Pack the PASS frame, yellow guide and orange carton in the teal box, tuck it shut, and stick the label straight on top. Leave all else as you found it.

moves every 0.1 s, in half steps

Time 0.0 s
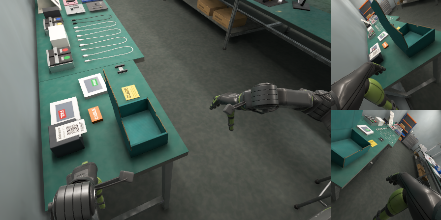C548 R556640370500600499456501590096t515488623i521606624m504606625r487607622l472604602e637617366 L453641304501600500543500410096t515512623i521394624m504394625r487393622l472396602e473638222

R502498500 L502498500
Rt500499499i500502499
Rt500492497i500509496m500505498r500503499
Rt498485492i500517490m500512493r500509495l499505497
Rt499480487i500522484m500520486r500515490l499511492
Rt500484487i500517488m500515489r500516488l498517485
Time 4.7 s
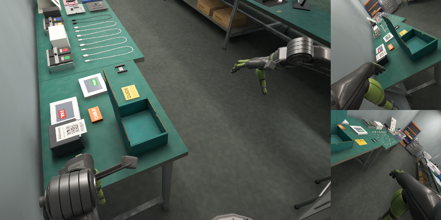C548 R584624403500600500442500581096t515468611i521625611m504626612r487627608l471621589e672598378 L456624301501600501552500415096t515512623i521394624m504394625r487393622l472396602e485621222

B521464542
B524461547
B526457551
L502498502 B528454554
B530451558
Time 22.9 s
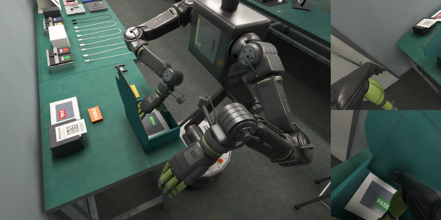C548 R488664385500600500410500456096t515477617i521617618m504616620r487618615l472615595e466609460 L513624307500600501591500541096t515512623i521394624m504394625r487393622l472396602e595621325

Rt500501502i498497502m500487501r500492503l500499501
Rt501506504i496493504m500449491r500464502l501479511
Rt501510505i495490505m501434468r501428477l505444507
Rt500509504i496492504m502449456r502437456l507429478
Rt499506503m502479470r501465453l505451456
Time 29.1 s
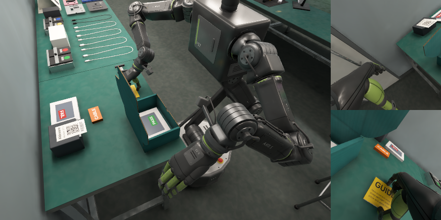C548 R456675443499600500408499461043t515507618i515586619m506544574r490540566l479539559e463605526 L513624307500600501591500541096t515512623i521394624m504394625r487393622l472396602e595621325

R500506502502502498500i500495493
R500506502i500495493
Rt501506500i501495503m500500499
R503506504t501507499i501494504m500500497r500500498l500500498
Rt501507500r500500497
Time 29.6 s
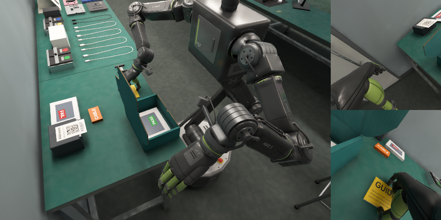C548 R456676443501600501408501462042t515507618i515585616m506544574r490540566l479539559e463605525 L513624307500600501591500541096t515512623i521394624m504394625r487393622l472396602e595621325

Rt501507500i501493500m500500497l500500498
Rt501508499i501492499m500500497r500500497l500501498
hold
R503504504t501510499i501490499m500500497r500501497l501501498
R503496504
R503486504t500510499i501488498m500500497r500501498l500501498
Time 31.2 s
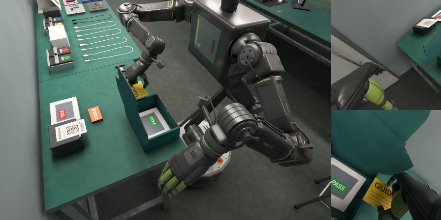C548 R469650420500600501410501457040t515509617i515584617m507545563r490543556l478541551e455597496 L513624307500600501591500541096t515512623i521394624m504394625r487393622l472396602e595621325

R552484411500496500500
R552490411
R551492413498496500500
R548494422
R539494440
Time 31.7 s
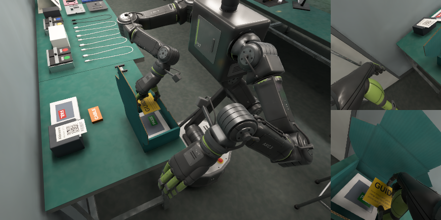C548 R485647393500600501411501454040t515509617i515584617m507545563r490543556l478541551e460596467 L513624307500600501591500541096t515512623i521394624m504394625r487393622l472396602e595621325

R527496458500498500500
R511496482
R504498497
hold
hold
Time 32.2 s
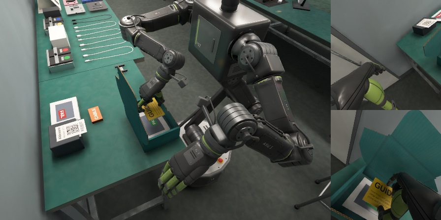C548 R488646387500600501412501453040t515509617i515584617m507545563r490543556l478541551e463596460 L513624307500600501591500541096t515512623i521394624m504394625r487393622l472396602e595621325

R500498502498500500500
hold
hold
hold
R491518496
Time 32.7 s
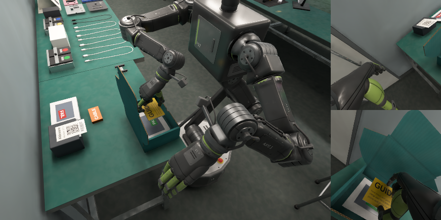C548 R488647387500600501412500453040t515509617i515584617m507545563r490543556l478541551e463596460 L513624307500600501591500541096t515512623i521394624m504394625r487393622l472396602e595621325

R482540489500502500500
R484550491
R491554496
R498554500
R500552502
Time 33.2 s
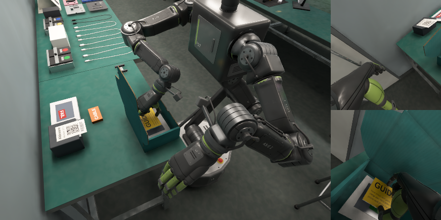C548 R485662385500600501411501454040t515509617i515584617m507545563r490543556l478541551e464602460 L513624307500600501591500541096t515512623i521394624m504394625r487393622l472396602e595621325

R501546504
R501540504
R500522502
hold
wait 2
R500500502
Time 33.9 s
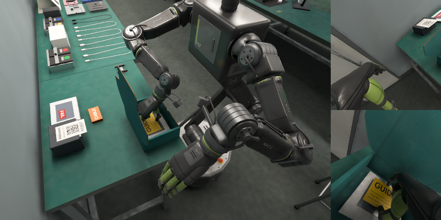C548 R485669385500600501411501454040t515509617i515584617m507545563r490543556l478541551e465607460 L513624307500600501591500541096t515512623i521394624m504394625r487393622l472396602e595621325

R500504502
R501506504e504512499
R501506504
R500498502
hold
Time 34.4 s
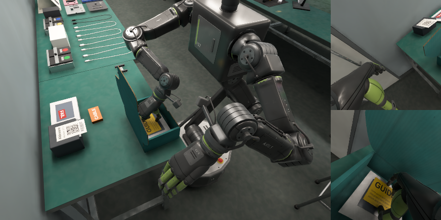C548 R485670385500600501411501454040t515509617i515584617m507545563r490543556l478541551e465608461 L513624307500600501591500541096t515512623i521394624m504394625r487393622l472396602e595621325

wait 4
Rt500514499m500500499
Rt500507499i501494499
R501496504t500500501i500500501m500500501
R501492504t500497504i500503504m500500501
R500488502t500496507i500505508
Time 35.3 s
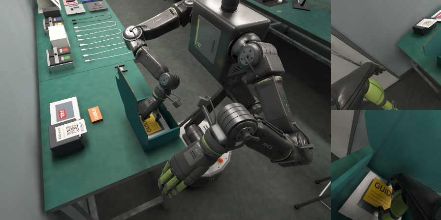C548 R485669385500600501411501454043t515507620i515586620m507545564r490543556l478541551e465608461 L513624307500600501591500541096t515512623i521394624m504394625r487393622l472396602e595621325

R502486502t497492506i500506507m500499503r500499502l500500501
R502480502t499493503i500506504m500499506r500497504l501497503
R500462502t501495501m499500506r500498506l501498505
R503444504t503498500m499500506r500499504l500499503
R514432510t501499500m500500505l500500502
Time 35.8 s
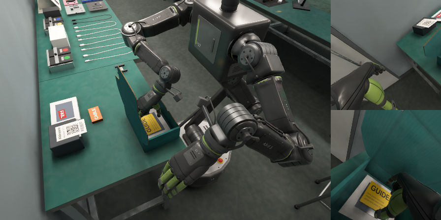C548 R485659385500600501411500454054t516500625i515594626m506544571r490540562l478539556e464603461 L513624307500600501591500541096t515512623i521394624m504394625r487393622l472396602e595621325

R525428516r500500502l500500502
R532438518m500500502
R534454518r500500502l501500502
R523476512r500500502l501500502
Rr500500502
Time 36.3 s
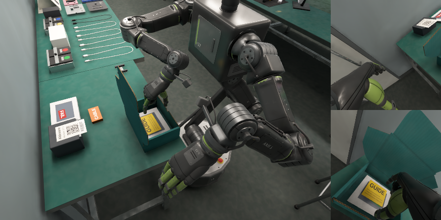C548 R492648389500600501411500454055t515499625i515594626m506544574r490540564l479539558e464596459 L513624307500600501591500541096t515512623i521394624m504394625r487393622l472396602e595621325

hold
Rl500500501
Ri500501500
Rt500496499i500506498m500501505r500500501
Rt499484496i502518493m499510521r499499512l500499505
Rt499474490i504526488m497544539r497523541l499506529
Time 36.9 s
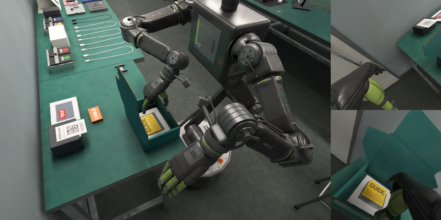C548 R492648389500600501411501454059t515497624i515598624m506544578r490540567l479539560e464596459 L513624307500600501591500541096t515512623i521394624m504394625r487393622l472396602e595621325

Rt501471483i505525486m498577529r495565546l494539544
Rt500480486i504518488m499574509r498588521l490580522
Rl490575496
Rt501494495l497545479
Rt501498497r501509495l500514486
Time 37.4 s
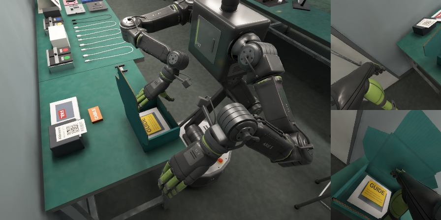C548 R492648389500600501411501454096t515465608i521629608m504628609r487626607l468616593e464596459 L513624307500600501591500541096t515512623i521394624m504394625r487393622l472396602e595621325

R499496506t500503503i500495505m500494505r500496505l504494506
R496494519498500500500t500512510i500489510m500488510r500490509l503489511e490484514
R489492539496500501500i500488509m500488509r500488510l502488510e482470532
R483490560496500499500t500511507i500486510m500488509r500487509l500489508
R476484576495500497500t500506503i500486509m500488508r500487508l500490507
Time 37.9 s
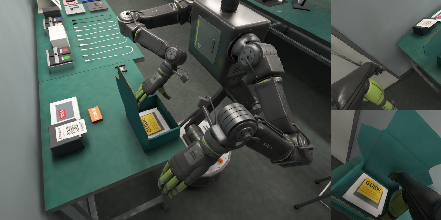C548 R489646396500600499411500454096t515476617i521617618m504616619r487617616l472608599e460592466 L513624307500600501591500541096t515512623i521394624m504394625r487393622l472396602e595621325

R472484587495500497500t500504502i500486507m500488506r500487505l500491506
R470486589495498497500t500504502i500484504m500487503r500487503l501492504
R465490586495498497500t500506503i500488502m500487501r500489501l501493503
R456494582495500497500t500508504i500489500m500488500r500487500l500493503
R445498576495500497500t500512504i500498499m500495500r500495500l500497502
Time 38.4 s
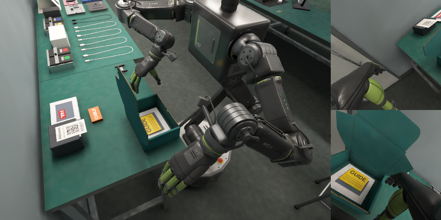C548 R481644417503600494412500453096t515484621i521595626m504598625r487598622l472596606e455590496 L513624307500600501591500541096t515512623i521394624m504394625r487393622l472396602e595621325

R437504567495500497500t500512503i500497500m500495500r500495500l500497501
R429510556495500497500t500510501e524520614
R421514546495500497500i500498500m500497500
R415516524494500499500t500504500
R415518502494500499500t500505500
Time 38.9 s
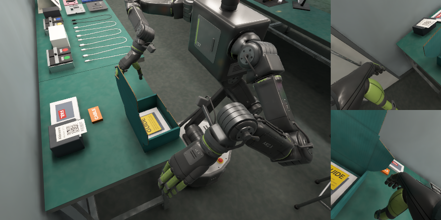C548 R459647431506599488412500453077t515499624i521590626m504591625r487591622l473589609e460593524 L513624307500600501591500541096t515512623i521394624m504394625r487393622l472396602e595621325

R418516477496500499500t500510501i500497500m500497500
R423514460496500499500t500503500i501500500m500499500
R427514451496500499500
R429514446i500501500m500501500
R431512446496502499500
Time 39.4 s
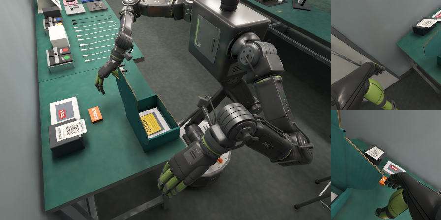C548 R439651422508599485412500453071t515504625i521590626m504590625r487591622l473589609e458596516 L513624307500600501591500541096t515512623i521394624m504394625r487393622l472396602e595621325

R431512448
R435512449496500499500
R442512454
R457508465
R471504477
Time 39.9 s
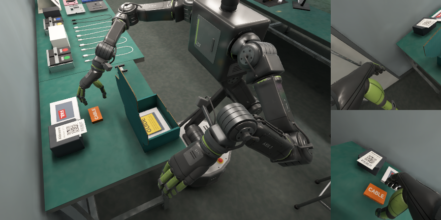C548 R422655408510598483412501453071t515504624i521590625m504590625r487591622l473589609e456598502 L513624307500600501591500541096t515512623i521394624m504394625r487393622l472396602e595621325

R488500490498500500500
R498498498
hold
hold
hold
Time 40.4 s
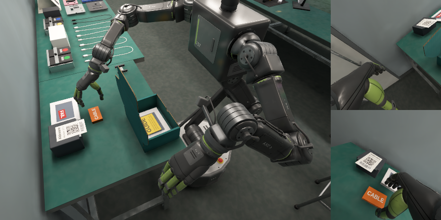C548 R419656405510598482412500453071t515504624i521590625m504590625r487591622l473589609e455598500 L513624307500600501591500541096t515512623i521394624m504394625r487393622l472396602e595621325

R504518491500502500500
R504538479
R504548477500502500500
R503546483
R502542489
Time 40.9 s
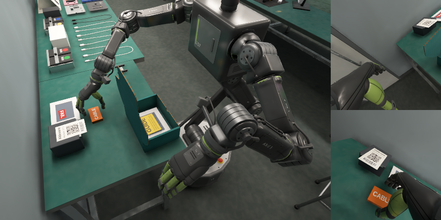C548 R419666401510598483411501454071t515503624i521590625m504590625r487591622l473589609e456604494 L513624307500600501591500541096t515512623i521394624m504394625r487393622l472396602e595621325

R501536496
R502532502
R502526502
R500516502
hold
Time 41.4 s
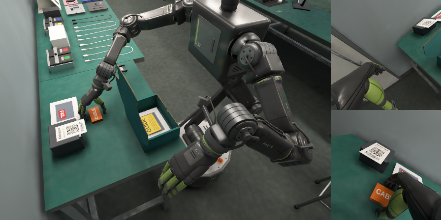C548 R419674400510598482411500454071t515503624i521590625m504589625r487591622l473589609e457608492 L513624307500600501591500541096t515512623i521394624m504394625r487393622l472396602e595621325

hold
Rt500506500i500495500m500494500r500494500l499497500
Rt500512500i500489500m500488500r500488500l499490500
Rt500512500i500489500r500488500
Rt500499500i500498500m500496500r500495500l500499498
Rt500504500i500498500m500499500r500496500l500500499
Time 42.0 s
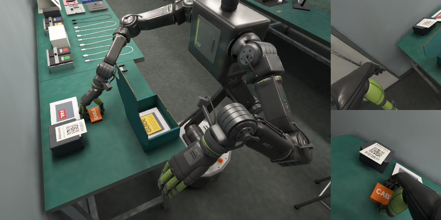C548 R419674399509598482411500454051t515514625i521579626m504581625r488579622l472579610e457608492 L513624307500600501591500541096t515512623i521394624m504394625r487393622l472396602e595621325

Rt500507500i500497500m500498500r500497500l500499500
Rt500508499r500497500
Rt500506499i500496500m500496500r500496500l500497500
Rt500506499i500495499m500495500r500499500l500497500
Rr500498500l500497500
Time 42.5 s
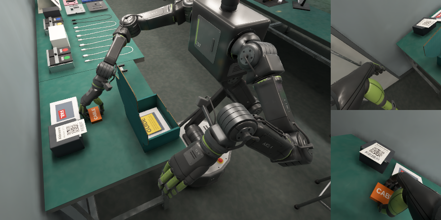C548 R419674400509598482411500454048t515517624i521578626m504580625r487577622l472577609e457608492 L513624307500600501591500541096t515512623i521394624m504394625r487393622l472396602e595621325

Rt500507499
Rm500498500
hold
R503498504
R498482511
R494464520
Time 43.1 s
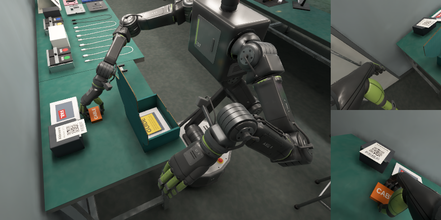C548 R419673400510598483411500454046t515517624i521578625m504578625r487577622l472576609e457607493 L513624307500600501591500541096t515512623i521394624m504394625r487393622l472396602e595621325

R490450524
R489448527
R489446527
R493446528
R500450535
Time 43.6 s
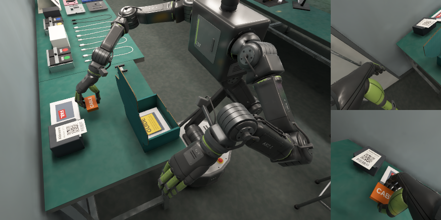C548 R416659407509598482411500454046t515517624i521578625m504578625r487577622l472576609e456600500 L513624307500600501591500541096t515512623i521394624m504394625r487393622l472396602e595621325

R511452545e500470543
R528454560500502500500e506468564
R544458573
R554460579
R554462581
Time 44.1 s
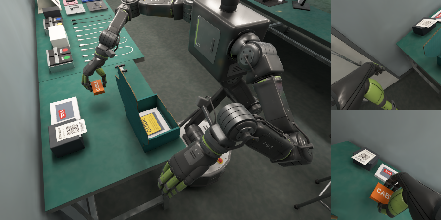C548 R423649421509598482411500455046t515517624i521578625m504578625r487577622l472576609e458593519 L513624307500600501591500541096t515512623i521394624m504394625r487393622l472396602e595621325

R553464577
R548466572t499506500i500496500r500498499
R539472556
R528480538
R512490520
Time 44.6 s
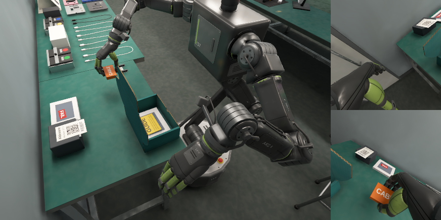C548 R436640440509598482411500455046t515516625i521577625m504578625r487576621l472575609e466590537 L513624307500600501591500541096t515512623i521394624m504394625r487393622l472396602e595621325

hold
hold
R502498500
B499500500
B493503501
